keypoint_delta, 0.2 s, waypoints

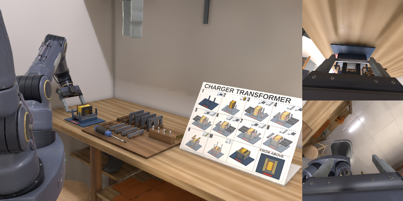R -40 12 615, 0 100 0, 20 0 -98, 110. L -386 439 1517, 43 82 -39, 67 0 74, 96. Base. Camera 493, 1 25 97, 100 -3 0

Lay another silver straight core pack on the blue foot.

R500500501 L513508492495501489494499502 B500500500
